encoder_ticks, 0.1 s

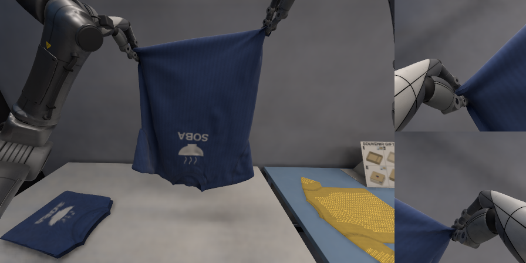R joints 101 58 -20 73 -122 78 -164, 684 -228 832, 70 15 -69, 68 15 72, 0, tips 16 39 135, 26 52 135, 7 57 138, -11 51 131. L joints 84 50 -17 106 43 -86 39, 685 212 748, 71 -16 -69, -67 14 -73, 0, tips 18 -44 134, 26 -55 136, 6 -53 136, -11 -51 131. Torso joints 746. Base. Head 0 22. Camera 146 0 682, 93 0 -38, 0 -100 0
3196,2711,1826,2876,663,2932,178,0,16,39,135,26,52,135,7,57,138,-11,51,131,3003,2618,1856,3256,2532,1067,2489,0,18,-44,134,26,-55,136,6,-53,136,-11,-51,131,746,0,0,2048,2048,2297

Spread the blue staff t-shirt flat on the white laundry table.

3157,2734,1837,2956,682,2998,224,0,22,81,113,18,29,123,5,39,129,-11,52,131,2967,2630,1870,3326,2570,1002,2520,0,23,-83,113,18,-30,124,5,-39,128,-11,-51,131,746,0,0,2048,2048,2298
